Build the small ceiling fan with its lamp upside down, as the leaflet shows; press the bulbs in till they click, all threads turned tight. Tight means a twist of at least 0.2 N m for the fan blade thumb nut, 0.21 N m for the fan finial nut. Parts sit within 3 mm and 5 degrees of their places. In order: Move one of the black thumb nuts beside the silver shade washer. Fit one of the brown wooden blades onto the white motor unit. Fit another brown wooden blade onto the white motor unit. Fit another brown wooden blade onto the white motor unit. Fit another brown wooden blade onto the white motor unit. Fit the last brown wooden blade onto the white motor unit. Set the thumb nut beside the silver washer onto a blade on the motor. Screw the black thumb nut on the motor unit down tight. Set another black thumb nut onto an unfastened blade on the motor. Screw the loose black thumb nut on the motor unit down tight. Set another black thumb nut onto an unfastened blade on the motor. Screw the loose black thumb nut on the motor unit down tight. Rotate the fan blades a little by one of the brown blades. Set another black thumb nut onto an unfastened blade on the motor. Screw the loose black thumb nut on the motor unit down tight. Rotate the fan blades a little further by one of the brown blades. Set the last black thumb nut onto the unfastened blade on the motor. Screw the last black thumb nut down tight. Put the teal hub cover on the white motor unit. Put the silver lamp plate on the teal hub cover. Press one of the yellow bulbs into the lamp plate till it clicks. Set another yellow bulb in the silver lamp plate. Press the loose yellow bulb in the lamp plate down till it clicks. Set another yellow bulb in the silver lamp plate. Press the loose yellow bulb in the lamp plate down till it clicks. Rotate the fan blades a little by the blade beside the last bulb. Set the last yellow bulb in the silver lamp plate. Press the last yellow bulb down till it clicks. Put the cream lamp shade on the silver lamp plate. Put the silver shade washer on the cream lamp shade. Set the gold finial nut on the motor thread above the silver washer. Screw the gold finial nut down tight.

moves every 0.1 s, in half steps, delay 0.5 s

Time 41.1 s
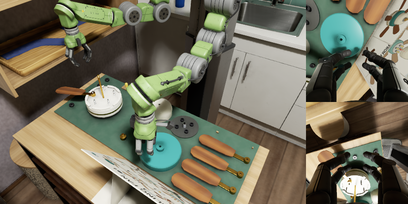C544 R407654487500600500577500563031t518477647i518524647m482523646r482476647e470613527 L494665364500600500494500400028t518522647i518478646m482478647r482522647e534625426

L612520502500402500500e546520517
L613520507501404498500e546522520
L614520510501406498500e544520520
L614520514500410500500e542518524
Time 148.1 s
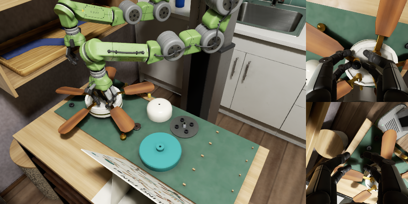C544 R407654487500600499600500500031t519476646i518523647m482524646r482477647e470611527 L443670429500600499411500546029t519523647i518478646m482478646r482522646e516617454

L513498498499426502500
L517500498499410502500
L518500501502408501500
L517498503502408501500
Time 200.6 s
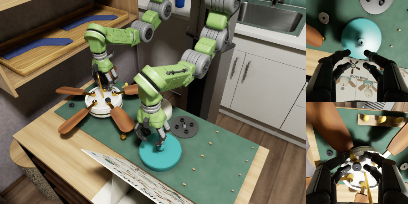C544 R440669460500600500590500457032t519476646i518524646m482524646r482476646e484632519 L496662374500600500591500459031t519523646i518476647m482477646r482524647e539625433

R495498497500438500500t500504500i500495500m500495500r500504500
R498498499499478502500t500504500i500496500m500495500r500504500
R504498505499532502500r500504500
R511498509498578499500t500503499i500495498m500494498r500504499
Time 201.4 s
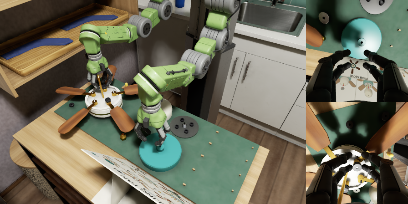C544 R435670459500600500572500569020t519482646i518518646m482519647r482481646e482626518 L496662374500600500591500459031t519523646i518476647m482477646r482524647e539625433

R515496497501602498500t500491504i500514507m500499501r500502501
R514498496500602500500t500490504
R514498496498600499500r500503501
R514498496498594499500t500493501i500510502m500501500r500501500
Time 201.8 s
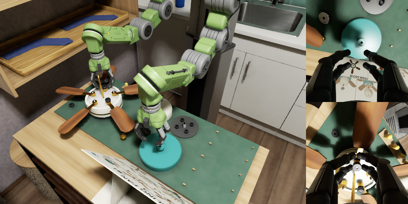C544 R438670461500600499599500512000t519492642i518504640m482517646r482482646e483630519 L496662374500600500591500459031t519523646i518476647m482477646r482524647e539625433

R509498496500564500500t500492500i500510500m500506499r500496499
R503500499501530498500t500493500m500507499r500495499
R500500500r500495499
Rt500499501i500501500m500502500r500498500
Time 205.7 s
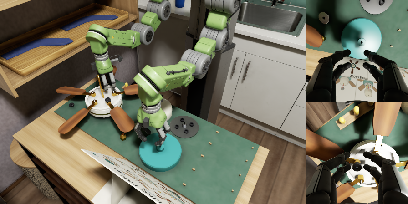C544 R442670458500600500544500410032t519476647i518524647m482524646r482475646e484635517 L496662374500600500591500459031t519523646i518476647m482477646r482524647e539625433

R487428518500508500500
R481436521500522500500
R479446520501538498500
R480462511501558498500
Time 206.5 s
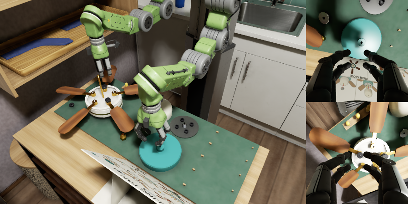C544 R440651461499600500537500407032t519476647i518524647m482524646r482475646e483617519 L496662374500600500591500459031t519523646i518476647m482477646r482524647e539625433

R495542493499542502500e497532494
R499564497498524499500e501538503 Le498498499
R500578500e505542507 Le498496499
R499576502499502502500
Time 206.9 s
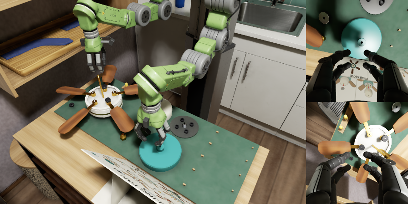C544 R435645461500600500487500401032t519476647i518524647m482524646r482475646e481610517 L496662374500600500591500459031t519523646i518476647m482477646r482524647e538625433

R501562503
R502544501
R502526501
R501510503
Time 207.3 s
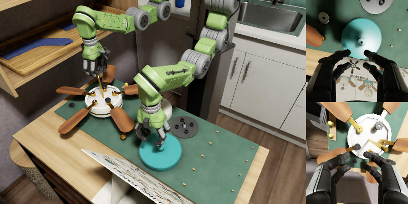C544 R434652459500600500456500410032t519476647i518524647m482524646r482475646e480616516 L496662374500600500591500459031t519523646i518476647m482477646r482524647e539625433

hold
hold
hold
R502498501t500506500i500494500m500495500r500505500
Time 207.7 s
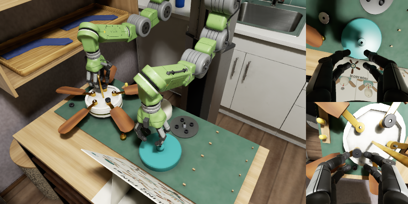C544 R434668459500600500454500411032t519476647i518524647m482524646r482475646e481625517 L496662374500600500591500459031t519523646i518476647m482477646r482524647e539625433

R503498499t500511500i500489500m500489500r500511500
Rt500503500i500498500m500497500r500503500
Rt500512495i500483493m500484494r500516494
Rt500527485i500463478m500466480r500534480
R502498501500502500500t500538475i500449461m500454464r500546464
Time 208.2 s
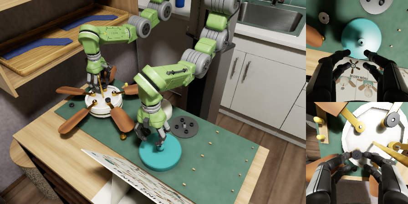C544 R434670459500600500454500411032t519476647i518524647m482524646r482475646e481626517 L496662374500600500591500459031t519523646i518476647m482477646r482524647e539625433

R502498504500514500500m500465472r500535472
R501496505500528500500t500539475i500449460m500464472r500536472
R499496509500534500500t500537476i500449461m500465473r500535473
R499496509499536502500
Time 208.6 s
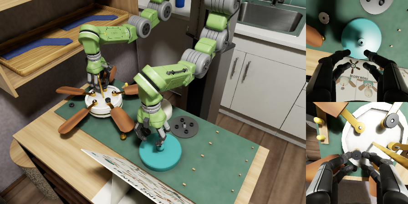C544 R434669458500600500454500411022t519481647i518519647m482516646r482484646e481626517 L496662374500600500591500459031t519523646i518476647m482477646r482524647e539625433

R499496509499538502500
R501496510500538500500
R502496508498538499500
R503496506498534499500e501500503
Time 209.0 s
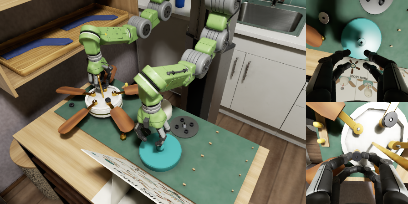C544 R435670458500600500446500416016t519484645i518516645m482504640r482495640e481626517 L496662374500600500591500459031t519523646i518476647m482477646r482524647e539625433

R501496505500522500500
R500496504500510500500
R500496504
hold
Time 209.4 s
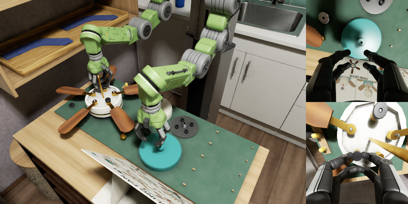C544 R435670459500600500426500433017t518484645i518517646m482504640r482495640e482628518 L496662374500600500591500459031t519523646i518476647m482477646r482524647e539625433

hold
Rt501520491i500469485m500480489r500520489
Rt500501500i500499500m500499500r500501500
Rt500499500i500501500m500501500r500499500
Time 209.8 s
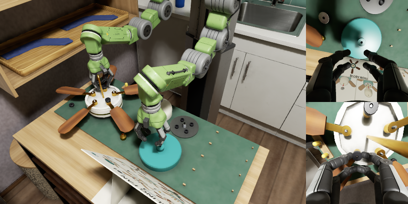C544 R436670460500600500417500445016t518484645i518517646m482504640r482495640e482628518 L496662374500600500591500459031t519523646i518476647m482477646r482524647e539625433

Rt500499499
Rt500499499i500501499m500501499r500499499
Rt500499500i500502500m500501500r500499500
Rt500497500i500503500m500503500r500498500
Rt500497500m500502500r500498500
Rt500498500i500502500m500505501r500495501
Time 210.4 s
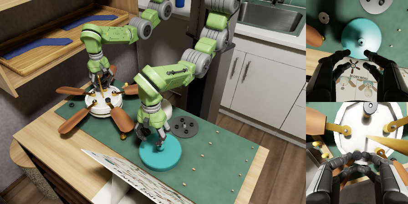C544 R436669460500600500416500445021t518482646i518519647m482506641r482493641e482628519 L496662374500600500591500459031t519523646i518476647m482477646r482524647e539625433

Ri500502500m500509503r500490503
Rt501499501m500511504r500489504
Rm500510504r500490504
Rt501499501m500507503
Rr500496501
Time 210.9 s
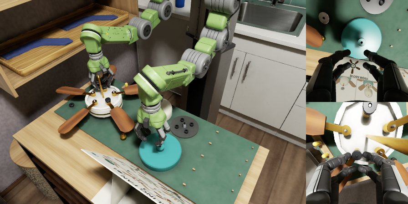C544 R436669460500600500416500446028t518478645i518522646m482509641r482491641e482628519 L496662374500600500591500459031t519523646i518476647m482477646r482524647e539625433

Rr500498501
R499500502500484500500m500501500
R497500498500456500500m500501500
R493498496500438500500
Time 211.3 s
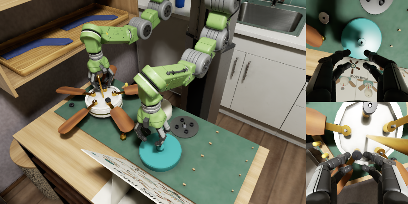C544 R436669460500600500416500446030t518477646i518523646m482521645r482479645e482628519 L496662374500600500591500459031t519523646i518476647m482477646r482524647e539625433

R492498493500432500500
R493498496499446502500
R498498499499474502500
hold
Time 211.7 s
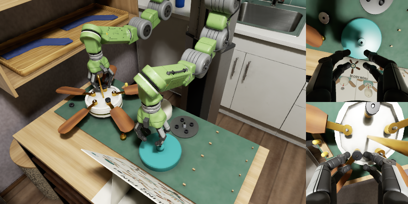C544 R436670460500600500421500438031t519477647i518524646m482523646r482476647e482628518 L496662374500600500591500459031t519523646i518476647m482477646r482524647e539625433

R502498504500500500500
hold
R501498503
Rt500506500i500495500m500495500r500506500
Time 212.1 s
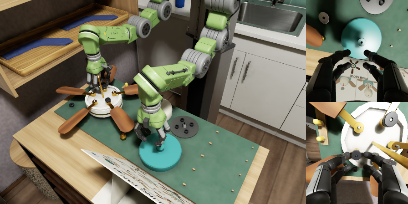C544 R434670458500600500453500411031t519477647i518524646m482524646r482476647e481626517 L496662374500600500591500459031t519523646i518476647m482477646r482524647e539625433

Rt500511500i500489500m500489500r500511500
Rt500505498i500493498m500492498r500508498
Rt500516492i500477489m500477489r500523489
Rt500530482i500459474m500462475r500538475
Rt500537476i500451462m500458467r500542466
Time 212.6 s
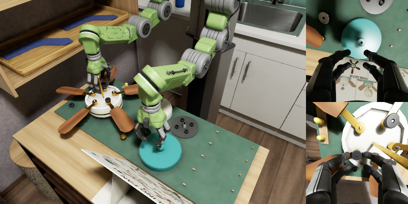C544 R434670458500600500454500411031t519477647i518523646m482524646r482477647e481626517 L496662374500600500591500459031t519523646i518476647m482477646r482524647e539625433

Ri500452464m500466473r500534473
Rt499537477i500451464m500464473r500536472
hold
hold
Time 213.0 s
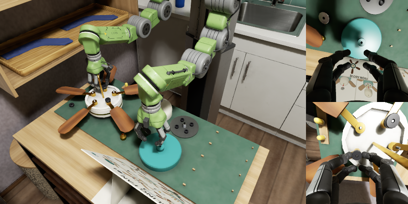C544 R434670458500600500454500411020t519482646i518518645m482506641r482494641e481626517 L496662374500600500591500459031t519523646i518476647m482477646r482524647e539625433

R498496503500508500500
R499496506500522500500
R499496509499530502500
R499496509499534502500
R499496509500536500500
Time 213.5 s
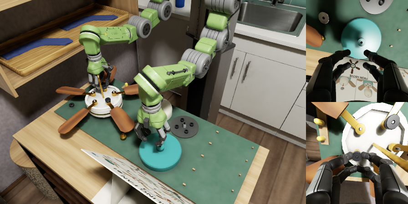C544 R435670458500600500454500411016t519484645i518516645m482504641r482495641e481626517 L496662374500600500591500459031t519523646i518476647m482477646r482524647e539625433

R499496511500538500500
R499496511500538500500t501535478i500451463m500465471r500536471
R499496511500538500500
R499496511499530502500
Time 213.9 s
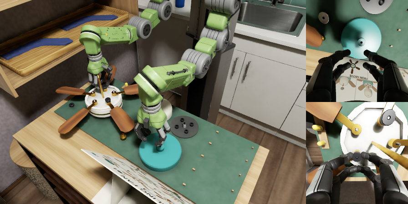C544 R435670459500600500441500420015t518485645i518516645m482504641r482495641e481627518 L496662373500600500591500459031t519523646i518476647m482477646r482524647e539625433

hold
R497496510500506500500
hold
hold
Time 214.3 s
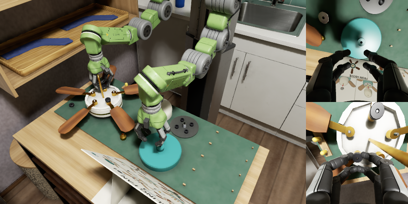C544 R436670459500600500422500437015t518485644i518516645m482504641r482495641e482628518 L496662373500600500591500459031t519523646i518476647m482477646r482524647e539625433

hold
Rt500522489i500466481m500476485r500524485
Rt500504499i500493498m500495498r500505498
Rt500499500i500501500m500501500r500499500
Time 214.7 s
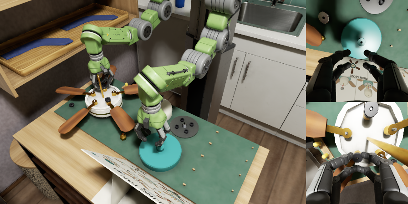C544 R436670459500600500417500444015t518486644i518516645m482504641r482495641e482629518 L496662373500600500591500459031t519523646i518476647m482477646r482524647e539625433

Rt500499500
Rt500499499i500500499m500501499r500499499
Rt500499499i500500499m500501499r500499499
Rt500495500i500503500m500509502r500491502
Rt500493501i500504501m500512504r500488504
Ri500504501m500513504r500488504
Rt500498501i500502501m500509503r500491503
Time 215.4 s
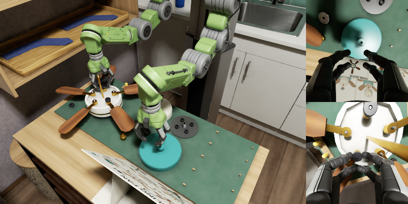C544 R436670460500600500416500445021t518483645i518520646m482507642r482493642e482629518 L496662374500600500591500459031t519523646i518476647m482477646r482524647e539625433

Rm500506502
Rr500497501
hold
Rr500499500
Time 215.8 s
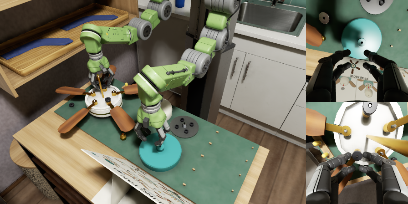C544 R436670460500600500416500446026t518479645i518521646m482511642r482488642e482629518 L496662374500600500591500459031t519523646i518476647m482477646r482524647e539625433

Rr500499500
R501496503m500501500
R501488503
R501476503i500498499m500498500r500502500
R499460502500496500500t500505499i500491498m500492498r500508498
R495452501500486500500t500501500i500497500m500498500r500502500
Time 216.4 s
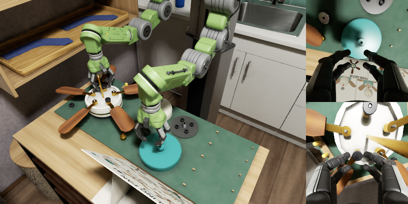C544 R436670460500600500416500446032t518476646i518524647m482523646r482477646e482629518 L496662374500600500591500459031t519523646i518476647m482477646r482524647e539625433

R488454500500470500500i500502501m500502501r500498501
R479462500500452500500
R469478498500434500500
R463492500500418500500i500501500
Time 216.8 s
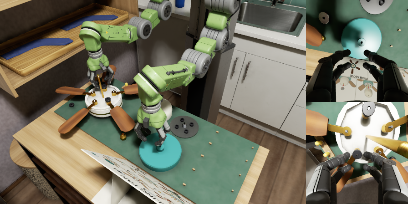C544 R436666460500600500416500445031t518476646i518523646m482523646r482477646e482628518 L496662374500600500591500459031t519523646i518476647m482477646r482524647e539625433

R464502502499410502500
R465506505497408501500
R468512507500406500500
R471518511500406500500
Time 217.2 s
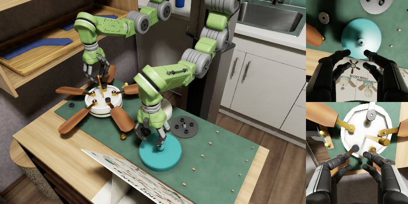C544 R432657460500600500434500425030t518477646i518523647m482523647r482478647e480620517 L496662374500600500591500459031t519523646i518476647m482477646r482524647e539625433

R472522516499406502500
R475526520499406502500
R478530522499406502500
R481534526500406500500
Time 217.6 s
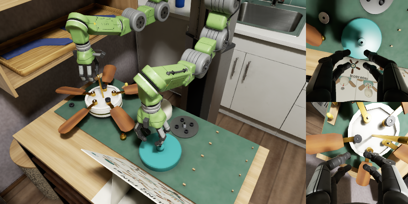C544 R424658460500600500495500400030t518477646i518523647m482523647r482477647e475616515 L496662374500600500591500459031t519523646i518476647m482477646r482524647e539625433

R483538530500406500500
R486542533499406502500
R488548537499406502500e504502521 Le497502498
R492548539499410502500e502510520
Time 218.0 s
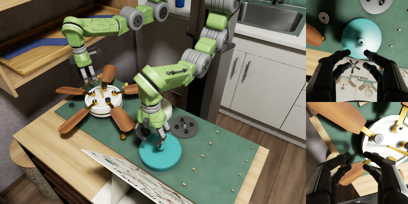C544 R418664463500600500561500421030t518477646i518523647m482523647r482477647e473614516 L496662374500600500591500459031t519523646i518476647m482477646r482524647e539625433

R495544536500420500500e503516518
R497538530500436500500e504514514
R497524521499456502500e501506510
R498514515499472502500
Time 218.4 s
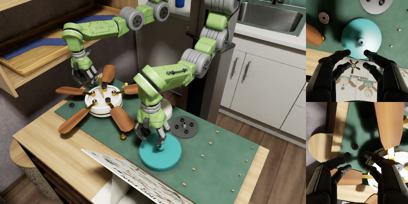C544 R414673469500600500598500479030t518477646i518523647m482523647r482477647e472616519 L496662374500600500591500459031t519523646i518476647m482477646r482524647e539625433

R500504507
hold
hold
hold
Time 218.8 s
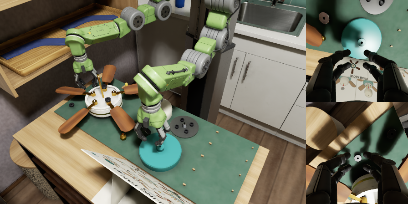C544 R413682476500600500594500533030t518477646i518523647m482523647r482477647e473618524 L496662374500600500591500459031t519523646i518476647m482477646r482524647e539625433

R499504502
R499510502503500499500
R501522503
R502530501
R502526501
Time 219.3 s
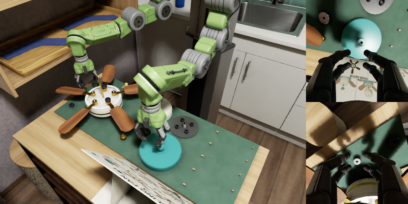C544 R413683477500600499591500541030t518477646i518523647m482523647r482477647e474618525 L496662374500600500591500459031t519523646i518476647m482477646r482524647e539625433

R502518501
R501510503
hold
hold
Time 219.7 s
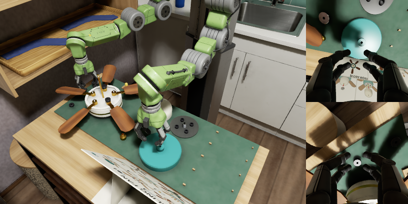C544 R412686477501600501591499541030t518477646i518523647m482523647r482477647e473619524 L496662374500600500591500459031t519523646i518476647m482477646r482524647e539625433

Rt500502501i500497500m500496500r500504500
Rt500504501i500495500m500494500r500506500
Rt500504500i500495500
Rt500506500i500495500m500494500r500506500
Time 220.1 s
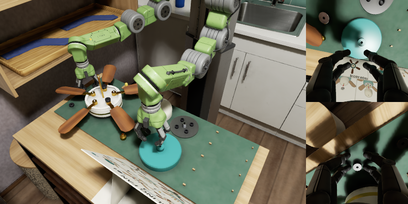C544 R412691477500600501591499541030t518477646i518523647m482523647r482477647e473621524 L496662374500600500591500459031t519523646i518476647m482477646r482524647e539625433

Rt500506500i500495500m500499500r500501500
Ri500495500m500499499r500501499
Rt500506500i500495500
Rt501506500i500495500r500501499
Rt501506500i500495500
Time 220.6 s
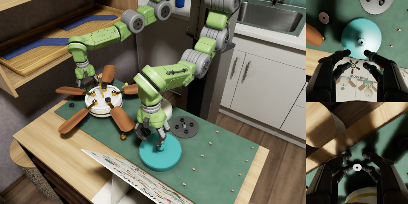C544 R412691477500600500591500540023t518480647i518519647m482519647r482481647e473621524 L496662374500600500591500459031t519523646i518476647m482477646r482524647e539625433

Rt500506500i500494500
Rt500505500i500494500
Rt500501500i500497500
Rt500504498i500494497m500492498r500508498
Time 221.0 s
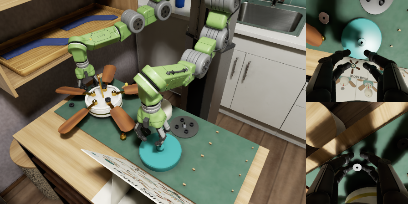C544 R412691477500600500591499540011t518487647i518514647m482519647r482481647e473621524 L496662374500600500591500459031t519523646i518476647m482477646r482524647e539625433

Rt500504497i500494496m500492497
Ri500495497m500493498r500507498
Rt500502498i500496498m500495498r500505498
hold
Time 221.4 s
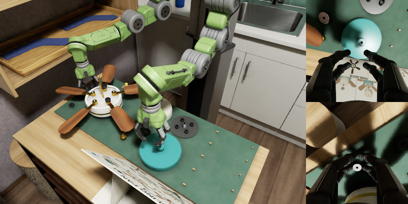C544 R412691477500600501591500540000t518494647i518508647m482519647r482481647e473621524 L496662374500600500591500459031t519523646i518476647m482477646r482524647e539625433

hold
Rt500503499
hold
hold
